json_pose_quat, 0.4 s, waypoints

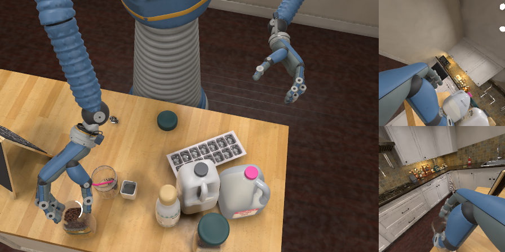R 766 -816 183, 68 -20 -71, -29 -96 -1, 63, tips 27 28 198, 37 116 200, 7 117 200, -22 109 194. L 727 45 193, 34 -93 -14, -94 -34 -2, 122, tips 26 -1 198, 37 -148 200, 7 -149 199, -22 -149 194. Camera 1205 -732 1246, -40 32 -86, 55 83 5
{"right": {"position": [0.766, -0.816, 0.183], "rotation": [0.054, 0.913, -0.139, 0.379], "gripper": 0.063, "thumb": [0.027, 0.028, 0.198], "index": [0.037, 0.116, 0.200], "middle": [0.007, 0.117, 0.200], "ring": [-0.022, 0.109, 0.194]}, "left": {"position": [0.727, 0.045, 0.193], "rotation": [0.369, 0.615, -0.440, 0.540], "gripper": 0.122, "thumb": [0.026, -0.001, 0.198], "index": [0.037, -0.148, 0.200], "middle": [0.007, -0.149, 0.199], "ring": [-0.022, -0.149, 0.194]}}

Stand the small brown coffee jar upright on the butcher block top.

{"right": {"position": [0.765, -0.815, 0.179], "rotation": [0.053, 0.914, -0.138, 0.379], "gripper": 0.048, "thumb": [0.029, 0.061, 0.191], "index": [0.037, 0.095, 0.195], "middle": [0.008, 0.104, 0.197]}, "left": {"rotation": [0.370, 0.614, -0.440, 0.541], "thumb": [0.026, -0.002, 0.198], "middle": [0.007, -0.148, 0.199]}}
